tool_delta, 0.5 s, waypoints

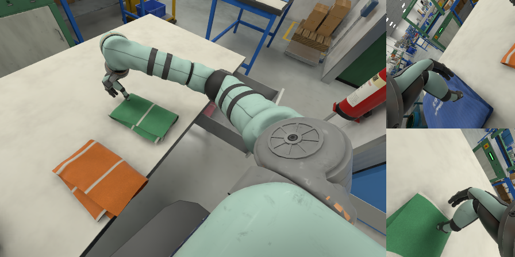R -210 452 422, 24 97 -5, -86 24 45, 54, tips 13 6 104, 18 72 105, 3 73 105. L -411 304 15, 0 100 0, 67 0 -74, 40, tips 13 -13 104, 18 -65 105, 3 -66 105. Base. Head -43 49. Camera 1307, 10 83 55, 99 -12 0

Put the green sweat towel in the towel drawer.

R503505534500500500501t500500500i500500500m500500500 L500500500500500500501t500500500i500499501m500500500 E500500
